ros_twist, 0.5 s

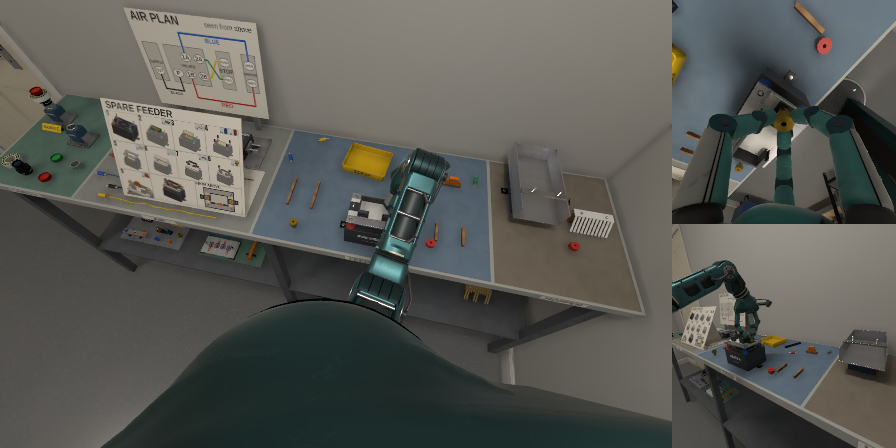R 526 -255 1008, -1 0 -100, -96 27 1, 20, tips 0 -19 151, 16 9 152, -15 9 152. Base. Camera 98 -11 1688, 51 -8 -86, -16 -99 0

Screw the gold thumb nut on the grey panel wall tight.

twist: {linear: {x: -0.001, y: -0.001, z: 0.000}, angular: {x: 0.01, y: 0.00, z: 0.15}}
gripper: {position: 0.025}
thumb: {thumb_x: 0.000, thumb_y: -0.008, thumb_z: 0.002}
index: {index_x: 0.007, index_y: 0.005, index_z: 0.002}
middle: {middle_x: -0.010, middle_y: 0.005, middle_z: 0.003}
cmd_vel: {linear: {x: 0.000, y: 0.000}, angular: {z: 0.000}}
